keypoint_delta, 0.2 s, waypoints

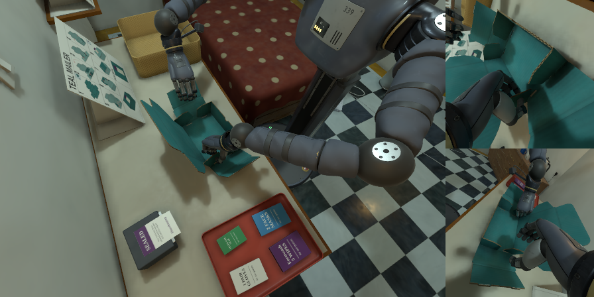R -108 557 547, 2 100 -4, 39 -5 -92, 49, tips 15 15 124, 21 79 125, 4 80 125, -12 80 122, -27 84 109. L -15 677 324, -22 91 -36, 52 -20 -83, 0, tips 19 -35 106, 20 -48 104, 6 -45 63, -10 -42 56, -22 -42 51. Camera 1513, 3 88 48, 100 -3 0

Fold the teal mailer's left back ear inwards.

R459508557519504464518488481t500503500i500498500m500499500r500497500l500495500 L499511497505500497500502504t501478485i503515491m500500500r500500500l501500500
